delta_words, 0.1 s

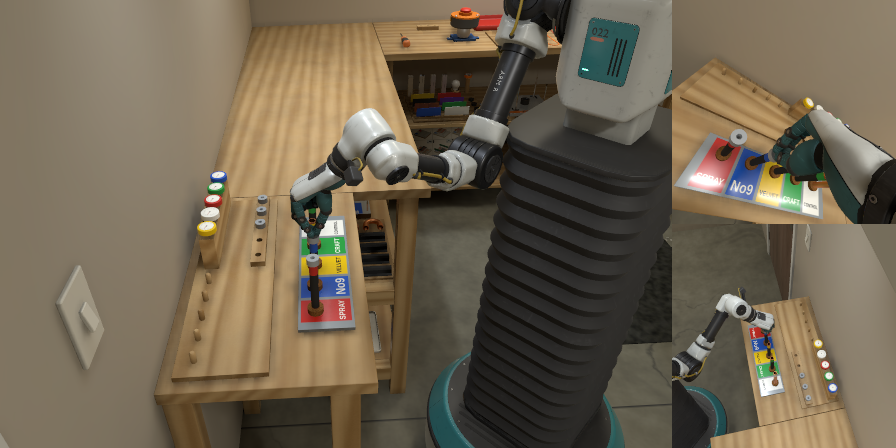R -61 626 879, 0 100 -1, -99 0 10, 0, tips 15 41 124, 24 50 125, 7 50 125, -10 42 59, -21 41 54. Base. Camera 784, -1 57 82, 100 3 0

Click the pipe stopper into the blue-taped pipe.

R left 17 up 14 away 21 tipaway 1t500495500i501508501m500507500r500500502l500499502 B500500500
